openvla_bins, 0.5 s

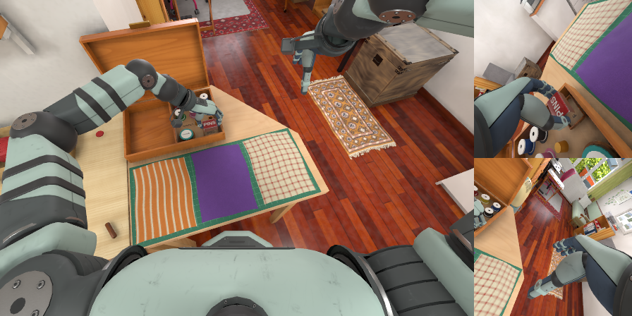R 144 -190 435, 0 47 88, 0 -88 47, 81, tips 13 -10 103, 18 89 104, 3 90 105, -11 90 102. L -96 -120 678, 0 47 88, -95 26 -14, 45, tips 12 -10 104, 20 -68 105, 6 -68 105, -9 -35 47. Base. Head 0 62. Camera 1363, 0 -47 -89

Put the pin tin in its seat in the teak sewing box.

128 128 128 128 128 128 255 128 128 128 128 128 128 128 128 128 128 128 128 128 131 134 128 128 128 95 128 128 128 128 128 128 128 128 128 128 128 128 128 128 128 128 128
